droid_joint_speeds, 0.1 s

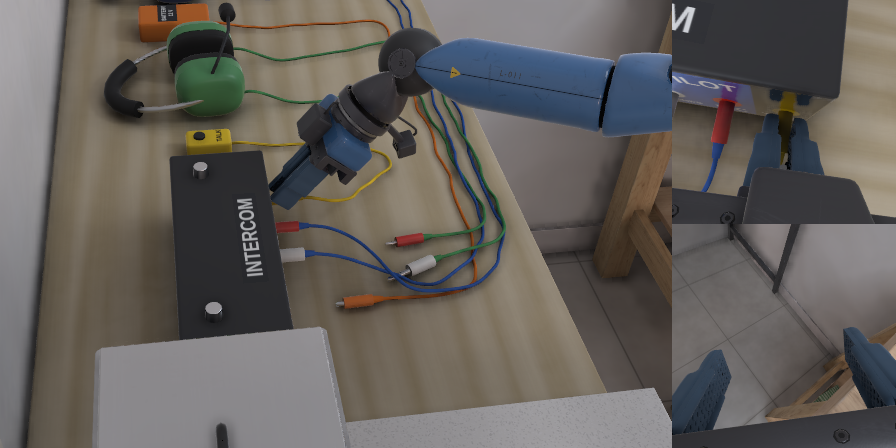R joints -24 -12 118 9 -59 140, 468 -10 128, 61 43 -66, 76 -54 35, 94. L joints 53 31 53 -27 -53 44, 409 773 52, 3 64 -77, 100 -7 -1, 11. Torso joints 780. Base. Camera -430 942 772, 72 -20 -67, -23 -97 4

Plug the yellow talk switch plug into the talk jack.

[0.01, -0.01, 0.01, 0.02, 0.00, -0.02, 0.00, 0.00, -0.02, 0.05, 0.01, -0.02, -0.01, 1.00, 0.000, 0.000, 0.000, 0.00]
